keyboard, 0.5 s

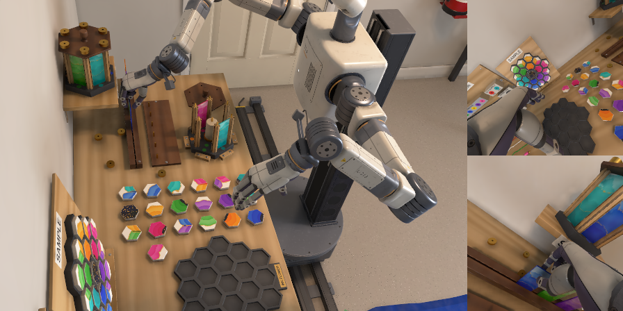R -224 1080 1168, -20 98 -4, -96 -21 -19, 4, tips 15 33 125, 16 61 126, 6 44 74, -10 40 66, -21 39 59. L 160 889 685, 0 100 0, 98 0 21, 96, tips 15 12 123, 21 -106 124, 4 -106 125, -13 -107 122, -28 -104 102. Base. Camera 1197, 8 74 67, 99 -11 0

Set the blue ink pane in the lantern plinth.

R> x4 thumb 0 8 -1 index 1 -8 -1
